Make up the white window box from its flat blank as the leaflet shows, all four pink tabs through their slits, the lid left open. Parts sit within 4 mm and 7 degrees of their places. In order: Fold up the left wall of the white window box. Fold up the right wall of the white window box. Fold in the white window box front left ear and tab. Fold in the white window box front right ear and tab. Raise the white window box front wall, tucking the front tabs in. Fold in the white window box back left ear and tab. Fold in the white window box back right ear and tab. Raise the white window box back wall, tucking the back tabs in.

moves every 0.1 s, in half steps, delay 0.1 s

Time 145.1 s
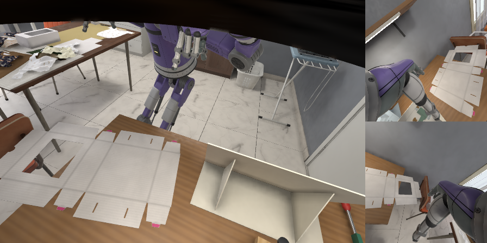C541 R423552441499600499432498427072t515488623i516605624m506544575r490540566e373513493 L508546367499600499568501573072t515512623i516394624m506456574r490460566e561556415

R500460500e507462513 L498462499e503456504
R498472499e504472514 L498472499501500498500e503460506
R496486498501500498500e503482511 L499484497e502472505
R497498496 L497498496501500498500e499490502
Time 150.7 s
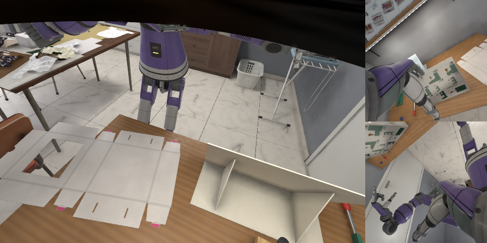C541 R500525403592461502536586537072t515488623i515606624m506543575r490540566e384553416 L575540370500600500521500598072t515512623i515394624m506456574r490460566e596546440

R486482450552524478500
R481488447552524478500
R477494445551524480500
R476498442550524479500
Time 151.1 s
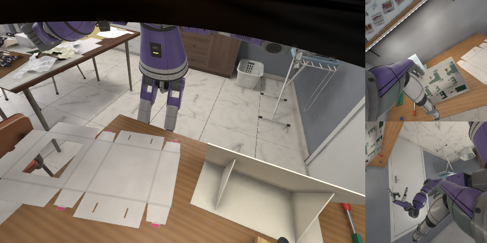C541 R497521392583453470555561557072t515488623i515606624m506543575r490540566e382557419 L575540370500600500521500598072t515512623i515394624m506456574r490460566e596546440

R475502441551524480500
R470510441551524480500
R470514446549522481500
R480512465532514487500
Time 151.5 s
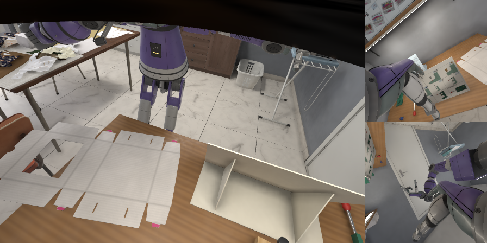C541 R490522377567460437574525563072t515488623i515606624m506543575r490540566e378558422 L575540370500600500521500598072t515512623i515394624m506456574r490460566e596546440

R493504487512506495500
hold
hold
hold
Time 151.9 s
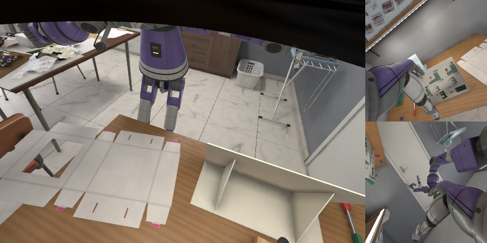C541 R488523373562464431577516561072t515488623i515606624m506543575r490540566e376557424 L575540370500600500521500598072t515512623i515394624m506456574r490460566e596546440

hold
R480470474500516482500
R460442447501534464500
R443432436501542455500
R437444439503540456500
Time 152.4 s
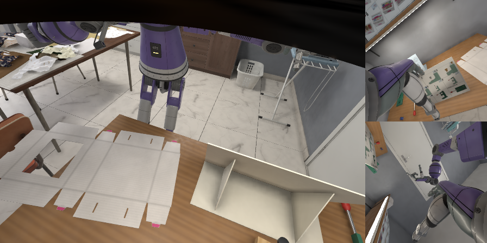C541 R482515366545456422587503549072t515488623i515606624m506543575r490540566e376557424 L575540370500600500521500598072t515512623i515394624m506456574r490460566e596546440

R440486443522530462500
R447528447541518465500
R449556450554510467500
R452568454554508470500
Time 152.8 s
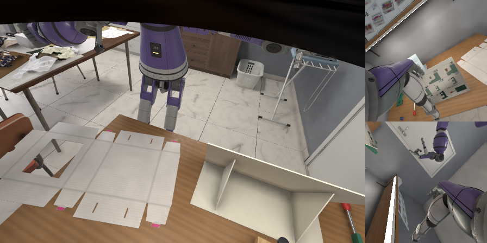C541 R470515354519465408591472530072t515488623i515606624m506543575r490540566e375557425 L575540370500600500521500598072t515512623i515394624m506456574r490460566e596546440

R453574457553510472500
R454580460553512472500
R453586464555514473500
R454588471555514473500
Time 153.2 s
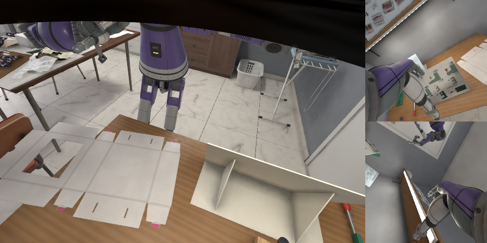C541 R461530346509495401585448511072t515488623i515606624m506543575r490540566e372559429 L575540370500600500521500598072t515512623i515394624m506456574r490460566e596546440

R451596476557516474500e483496518
R454600485554516474500e484496517
R456600493553516476500
R457608500557518478500
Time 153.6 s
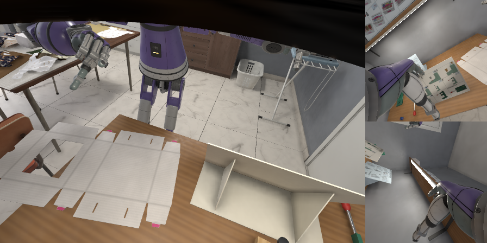C541 R449553341501537407571434475072t515488623i515606624m506543575r490540566e369559432 L575540370500600500521500598072t515512623i515394624m506456574r490460566e596546441

R459604510556518480500
R459610517556520480500
R464610526556520480500e487498516
R466608534557520483500
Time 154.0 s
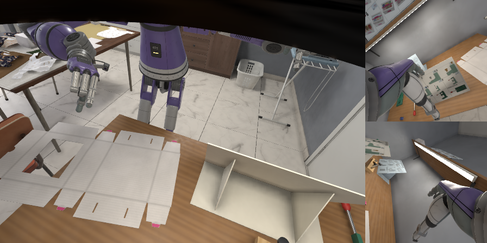C541 R442574344498566425558440446072t515488623i515606624m506543575r490540566e366560436 L575540370500600500521500598072t515512623i515394624m506456574r490460566e596546440

R465604545557520483500
R466606555559520484500
R472600562558520485500
R475594568558520488500e491496513
